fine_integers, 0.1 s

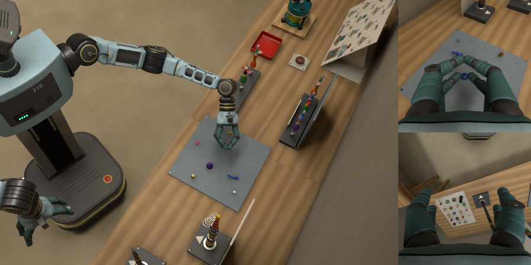R 500 -172 1131, 0 0 -100, 0 100 0, 112, tips 19 -66 131, 19 66 131, -19 66 131, -19 -66 131. L 583 475 884, 62 -51 -59, -64 -77 0, 0, tips 19 5 130, 19 -8 131, -19 -14 131, -19 13 131. Base. Camera 966 -86 2239, -32 34 -88, 66 75 5
49993,-17205,113142,1,-31380,10,11170,1858,-6584,13116,1857,6569,13122,-1857,6569,13122,-1857,-6568,13122,58339,47548,88417,24109,-8659,12191,0,1859,509,13033,1857,-778,13055,-1857,-1352,13105,-1857,1324,13086,0,0,0

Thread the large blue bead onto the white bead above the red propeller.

49930,-17198,113174,0,-31392,0,11170,1858,-6583,13117,1857,6567,13123,-1857,6567,13123,-1857,-6567,13123,56268,50086,94210,25062,-6939,12800,0,1859,277,12927,1857,-421,12898,-1857,-788,12921,-1857,863,12960,0,-2,-3
